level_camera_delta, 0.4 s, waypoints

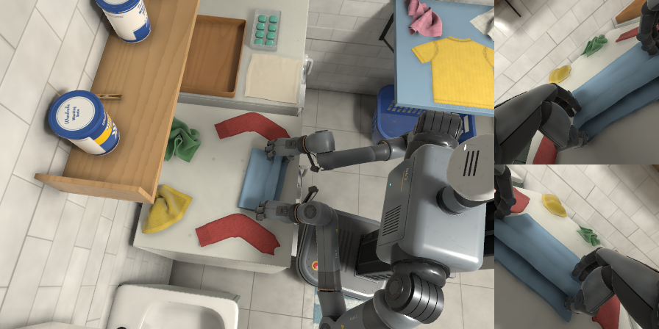R 116 1218 459, -18 98 4, -97 -18 15, 41, tips 17 17 124, 26 75 125, 6 75 124, -15 75 121. L 81 1218 248, -18 98 3, 97 18 -17, 40, tips 17 -19 123, 26 -75 124, 6 -75 124, -15 -75 121. Base. Camera 2095, 0 94 33, 100 0 0

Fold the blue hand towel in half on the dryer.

R500499500498500491499t500501500i500499500m500500500r500500500 L498499500498500490501t500500500i500500500m500500500r500500500 B500500500
